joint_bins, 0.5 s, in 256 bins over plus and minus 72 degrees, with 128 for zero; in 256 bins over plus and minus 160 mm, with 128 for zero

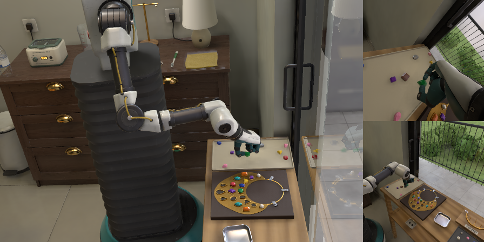R joints -4 34 97 45 -56 -18, 420 -379 36, 0 0 -100, 94 33 -1, 7, tips 18 31 107, 18 62 108, 6 43 65, -10 41 58, -21 40 53. Torso joints 444. Base. Camera 147 -1714 1086, 3 84 -54, 99 -10 -10

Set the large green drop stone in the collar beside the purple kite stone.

113 126 135 76 130 210 0 128 128 128 128 128 128 128 129 128 128 128 128 128 128 128 128 128 128 128
